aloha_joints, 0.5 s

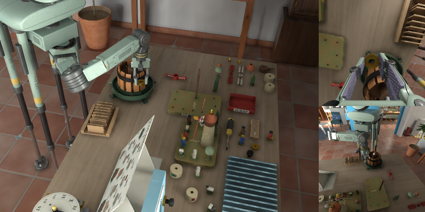R joints 32 108 -71 117 -65 99 137, 567 197 169, 0 -2 -100, -74 -67 1, 36. Torso joints 608. Base. Camera 1572 -804 1251, -49 56 -66, 74 67 2
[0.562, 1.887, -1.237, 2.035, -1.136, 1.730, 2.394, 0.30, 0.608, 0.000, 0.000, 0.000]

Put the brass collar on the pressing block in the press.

[0.389, 2.016, -1.073, 2.026, -0.925, 1.812, 2.441, 0.24, 0.608, 0.000, 0.000, 0.000]
